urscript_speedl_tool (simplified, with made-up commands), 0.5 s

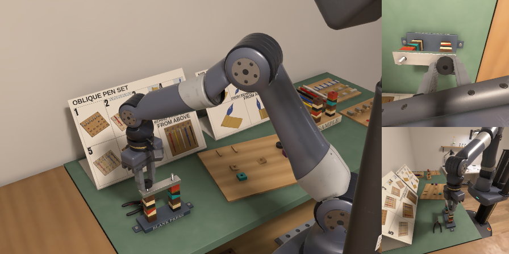R -154 725 906, 0 100 0, -63 0 -78, 30. Base. Camera 876, -2 52 85, 100 4 0

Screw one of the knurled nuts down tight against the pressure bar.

speedl(in_tool([0.000, 0.000, 0.013, 0.00, 0.00, 0.21]), a=5)
rq_move(252)
set_base([0.000, 0.000, 0.000])
